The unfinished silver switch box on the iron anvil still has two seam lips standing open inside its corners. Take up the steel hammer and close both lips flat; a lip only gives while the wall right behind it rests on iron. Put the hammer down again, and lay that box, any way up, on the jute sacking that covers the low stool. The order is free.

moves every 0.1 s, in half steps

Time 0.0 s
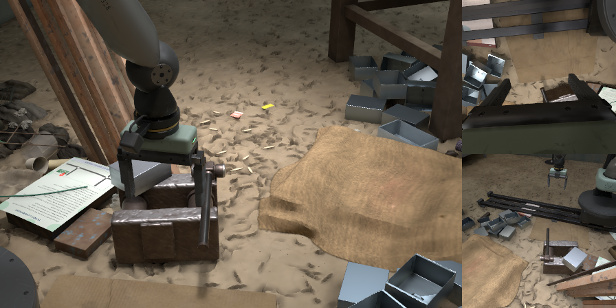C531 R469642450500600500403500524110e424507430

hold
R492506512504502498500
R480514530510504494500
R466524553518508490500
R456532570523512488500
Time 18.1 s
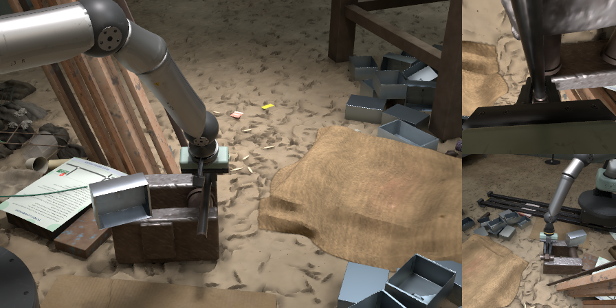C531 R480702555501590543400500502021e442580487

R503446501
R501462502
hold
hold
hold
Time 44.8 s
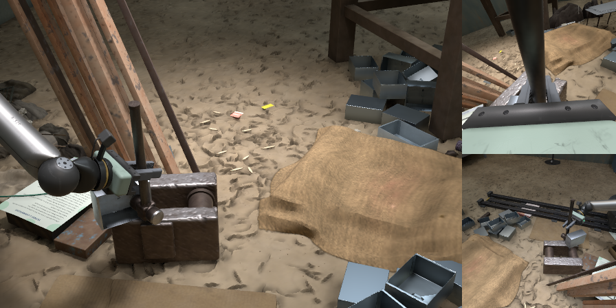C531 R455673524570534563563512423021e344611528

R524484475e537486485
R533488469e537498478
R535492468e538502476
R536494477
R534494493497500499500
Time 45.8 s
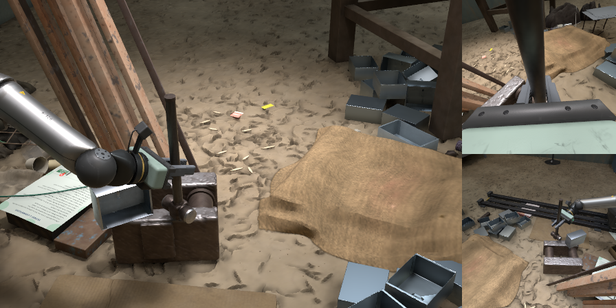C531 R473673526570538560563504423021e356609521

R528502542493500499500
R525506535496500500500
R519510525
R513512516498500501500e513500490
R508512510e514494492
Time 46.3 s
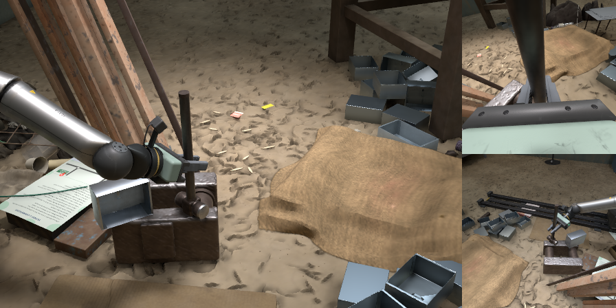C531 R479676534571540558563500423021e359610518

R504508505e510494494
R499506503e509490496
hold
hold
R500498500
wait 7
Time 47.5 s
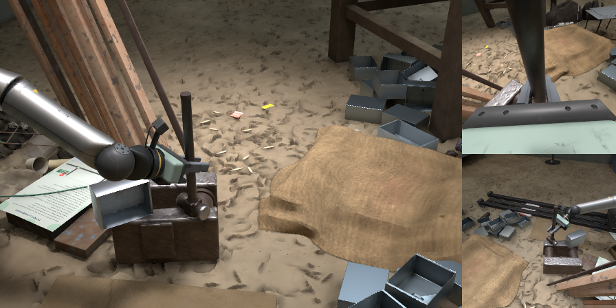C531 R480677535571540558564500423021e361609517

R500500500500500500520
hold
hold
hold
hold
R499494498
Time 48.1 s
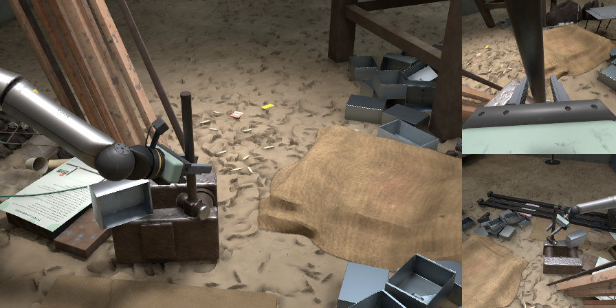C531 R480677534571540558564500423041e361609517

R499482498502498499500
R497458499503496497500
R495432498503496497500
R496418500503494497500
R497418499505494496500
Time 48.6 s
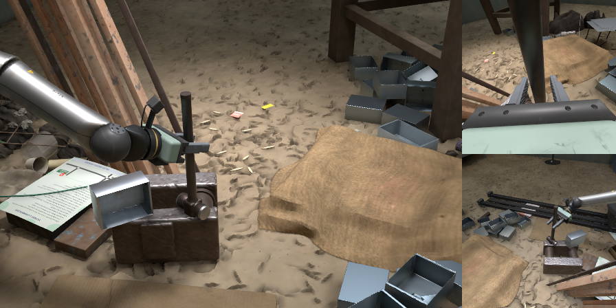C531 R479661534569536562567501425041e360601520

R497418497504494494500
R497416499504494494500
R497428499503494497500
R497444499501494497500
R498468501
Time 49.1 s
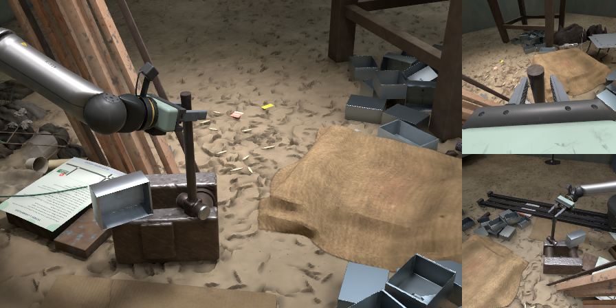C531 R478642533567532567570500429041e359591523

R500488500502500499500
hold
hold
R500500500500500500460
hold
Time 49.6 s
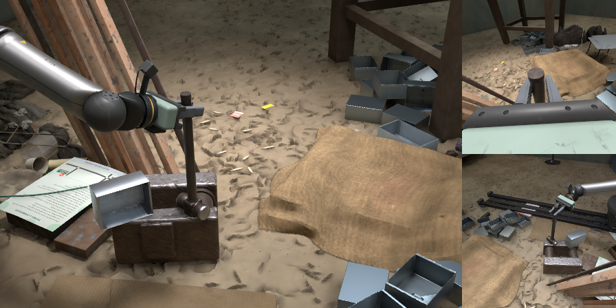C531 R478641534568531567570500429021e359590523

hold
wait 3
R500492500
R501486497
R504476490503498501500
R511472478505498502500
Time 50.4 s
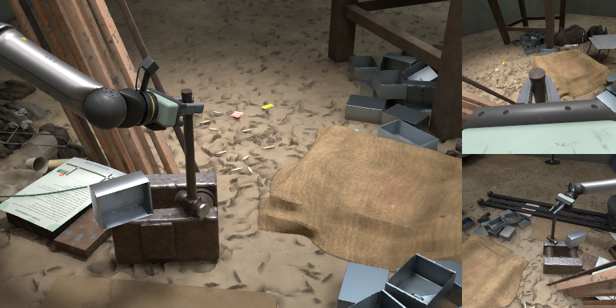C531 R478639532567531568571502429021e360588523

R514478466507500506500
R515480459507500506500
R510484457507498506500
R505488459507498506500
R494490466506498504500
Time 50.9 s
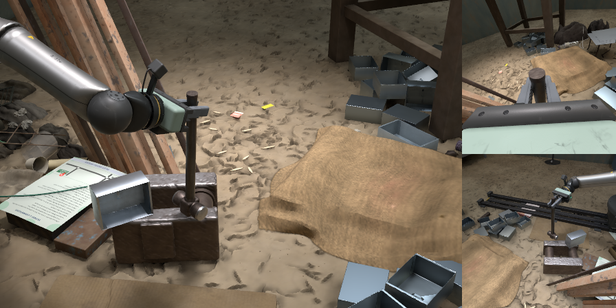C531 R481635522564532570571510430021e367585517

R483490470505500502500
R470492475
R461494479
R458496483
R458496483
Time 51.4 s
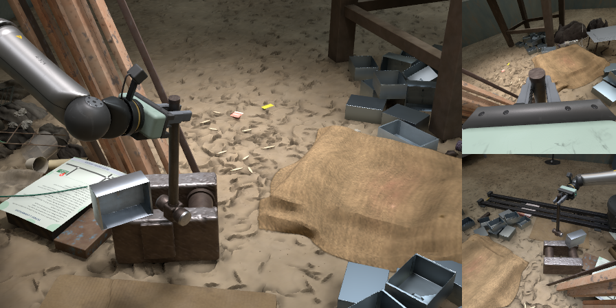C531 R472634515564531570571512430021e364583520

R464496487
R474496489
R487496495
hold
hold
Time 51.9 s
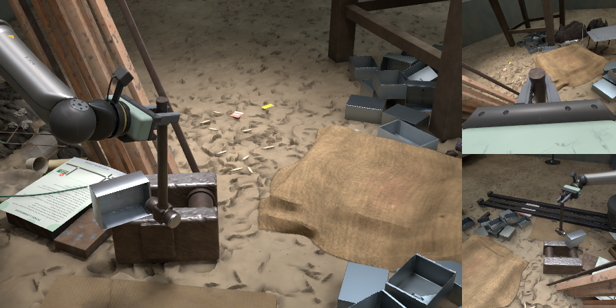C531 R467634513564531571571512431021e362582522

hold
R492496506501500502500
R483494511
R477492518
R473490524503500501500
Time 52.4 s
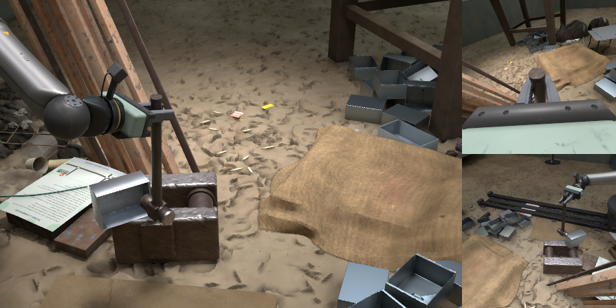C531 R463633516564532570571512431021e359581524

R470490527502498504500
R471492525
R477492518
R484492518
R490494513
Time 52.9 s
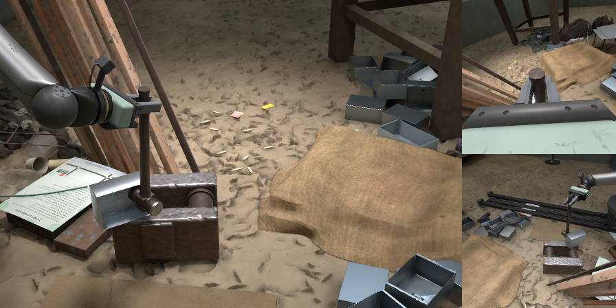C531 R457632522563532571571513431021e352579528

R493494509
R495494504
R498496501
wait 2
R497498499
R496498502
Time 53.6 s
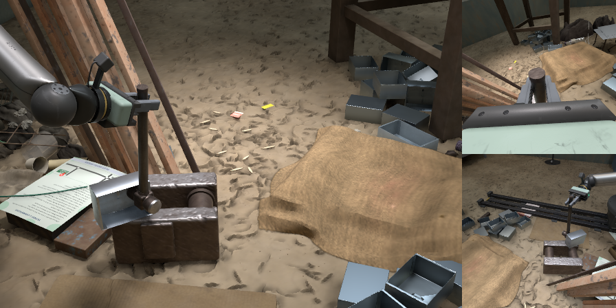C531 R456632523563532571571513431021e351578529

R496498502
R496514502
R489594505
R484660509
R490604506
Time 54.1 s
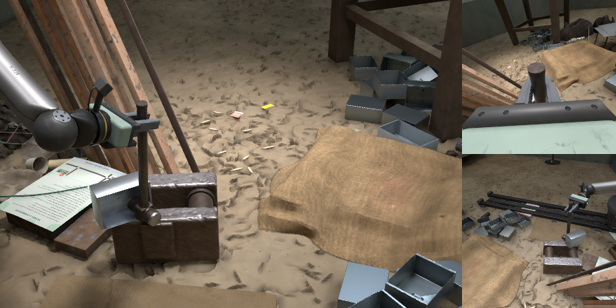C531 R455647524563530571571513431021e352588528

R496540506
R498506505498500501500
R499504503
hold
R498504501
hold
R499496503
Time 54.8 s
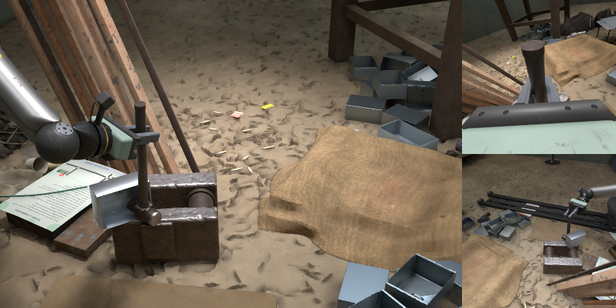C531 R454651524563532571571513431021e352590528

R499488503
R503476501
R506464500501498502500
R506464500501496502500
R504468500
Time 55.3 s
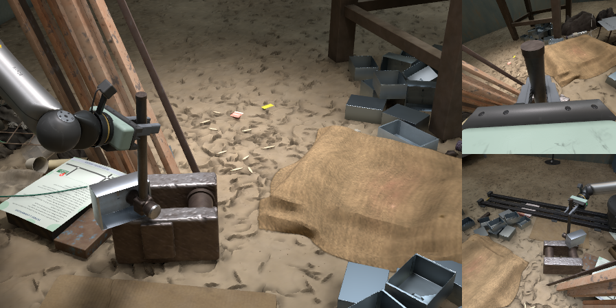C531 R455645525561534572572513432021e352586529

R504478500500498500500
hold
hold
hold
R500494500
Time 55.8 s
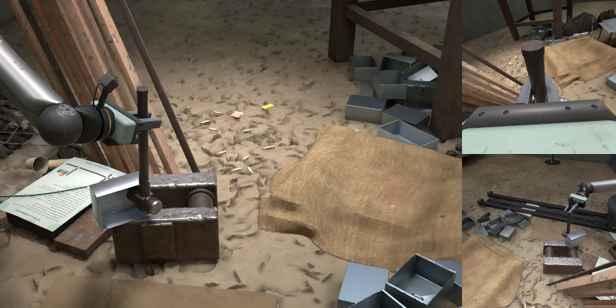C531 R456643525561534572573513433021e352585528

R500490500
hold
R497516499
R485622506e501584491
R473710513e502634478
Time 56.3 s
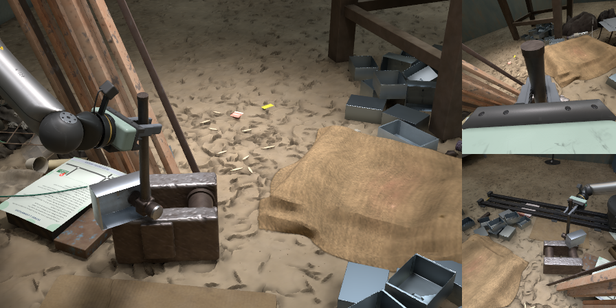C531 R456647525561533572573512433021e352592528

R480648510e501584482
R504500505499500498500
R503498501
hold
hold
hold
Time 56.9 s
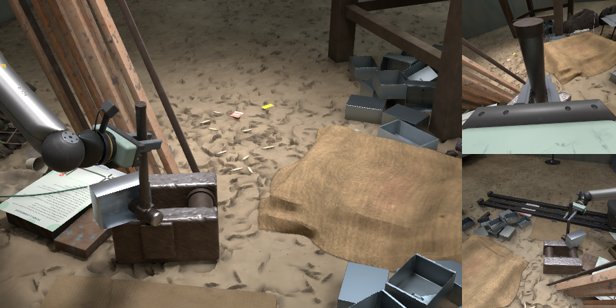C531 R455656526561533572573512433021e352594527

R500488500
R500480500
R502470499501500502500
R504466498500502504500
R506464500
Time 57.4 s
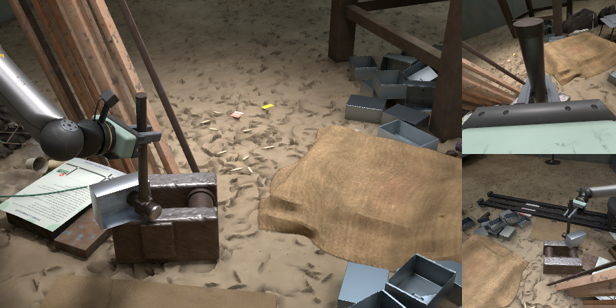C531 R455650526561534571572512432021e352591528

R506466500501502502500
R504480498
hold
hold
hold
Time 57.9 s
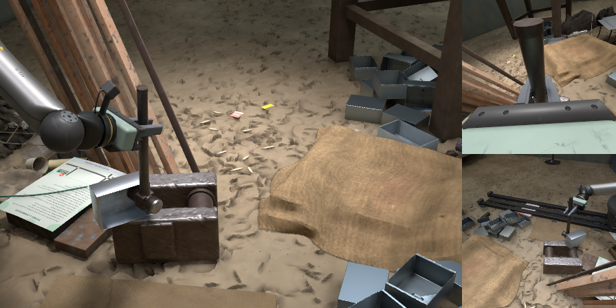C531 R456647526561534571572513432021e352588529

R498494501
hold
hold
R498512501
R490592506
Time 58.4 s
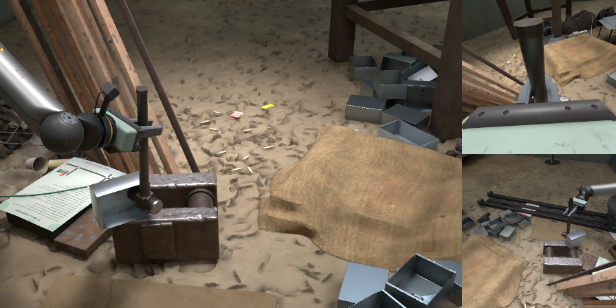C531 R456648526561534571572513432021e351589529

R480662510
R487608505
R493542503497500503500
R502506506
R499504503
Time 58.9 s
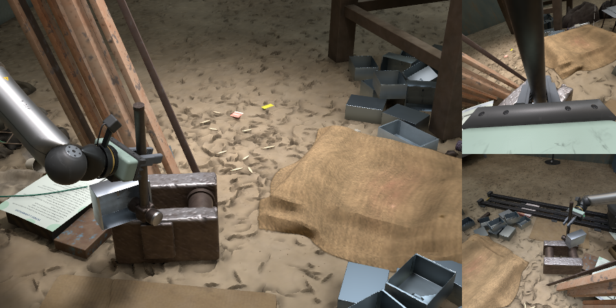C531 R454666527561535571572512432021e352599526

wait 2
R500496500
R503488497
R511480491
R520474481
R530480473
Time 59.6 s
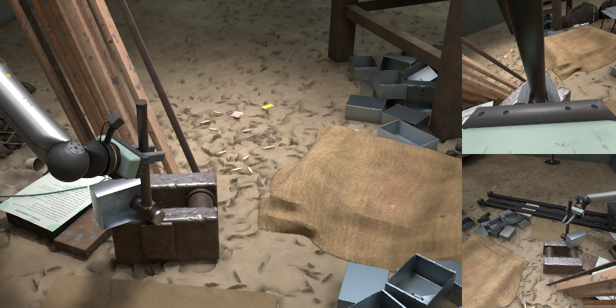C531 R457663525561535571572513432021e354598526

R538488467
R541494474500502500500
R540494488497504499500
R541494509495504498500
R543494525492506497500
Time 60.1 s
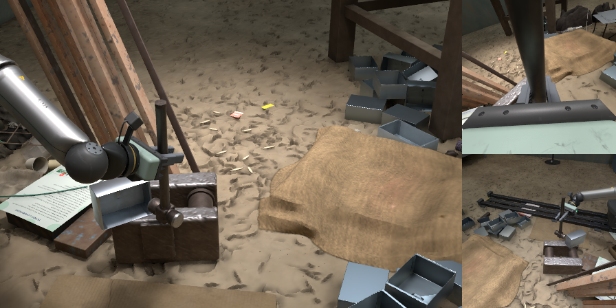C531 R468662521563536569571510430021e361599520

R540494540490508498500
R536496546490508498500
R528496551493508499500
R519496555495510498500
R508496562497510499500
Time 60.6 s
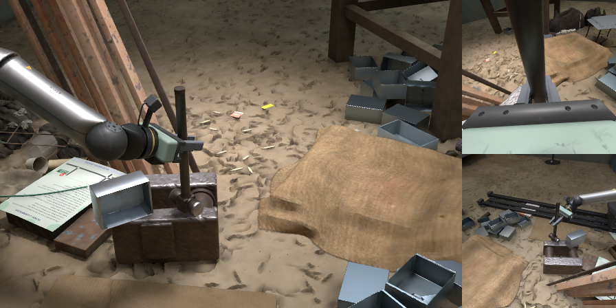C531 R477662534569538561566501424021e359599522

R500498563498510501500
R494498565501510502500
R491498567501510502500
R489500567501510502500
R491498567500510500500
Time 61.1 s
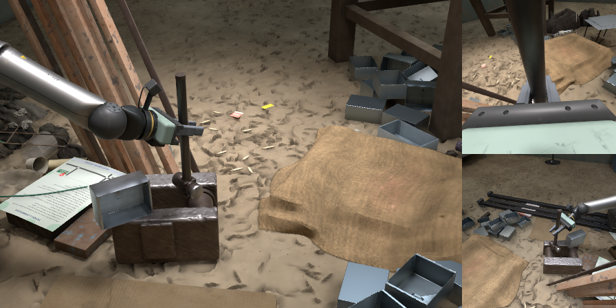C531 R477662550574538555559501419021e353598527

R493498566498510501500
R492498564499510503500
R492500560501510502500
R493506551501508502500
R493514531
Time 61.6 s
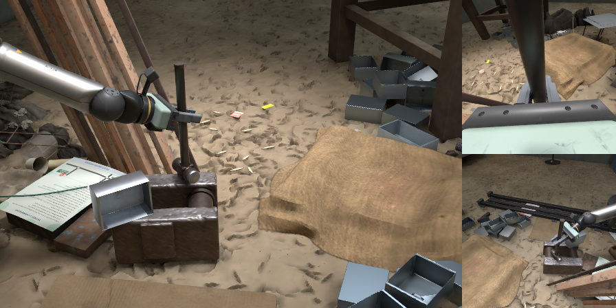C531 R475664569579539547550501414021e349600529

R496518512500502500500
R500514500
R498508501
hold
hold
R500498500
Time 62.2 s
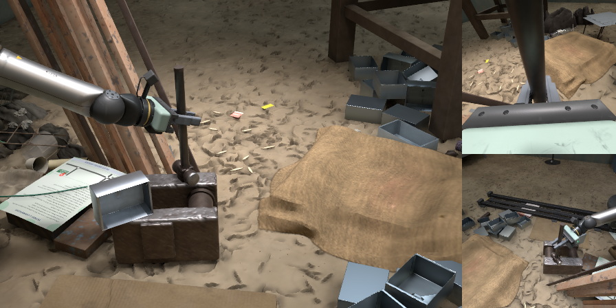C531 R475667570580538546549501413021e348603528

hold
hold
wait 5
R500500500500500500525
hold
hold
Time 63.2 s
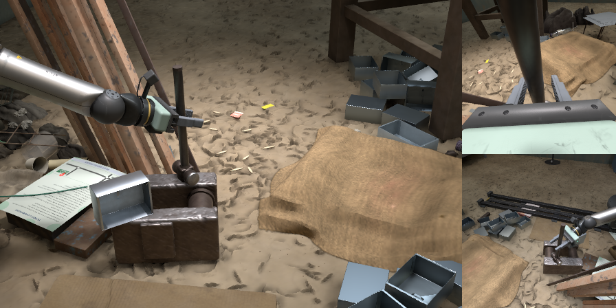C531 R475666570580538546550501413046e348603528

hold
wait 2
R497500499
R491502495
R480500489
R465494478
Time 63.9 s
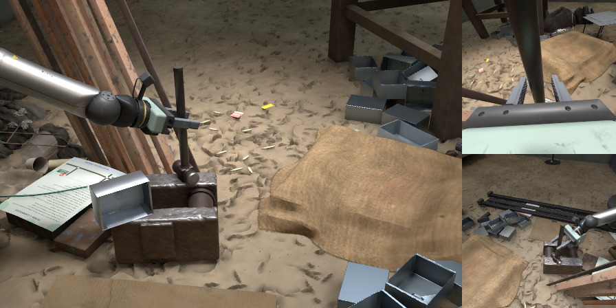C531 R472666568580538546550501413046e346603529

R452488472500500500487
R446486468500498500500
R444482465500494500500
R439476456503484497500
R432474450505476496500
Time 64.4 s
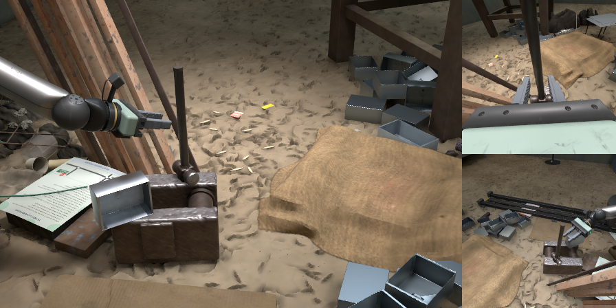C531 R455661558576537553557502418033e332598536

R429472445504472494500
R429468445504468494500
R429470443504468494500
R429470443504468494500e499510498
R429470443507466495500
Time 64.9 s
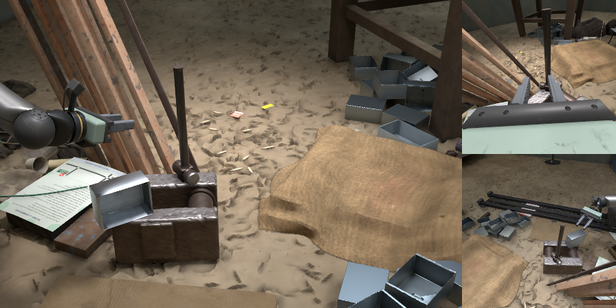C531 R435653542559530574578501437033e326600538

R429470445507468495500
R441476453505474496500
R458484466503480497500
R478492483501488497500
hold
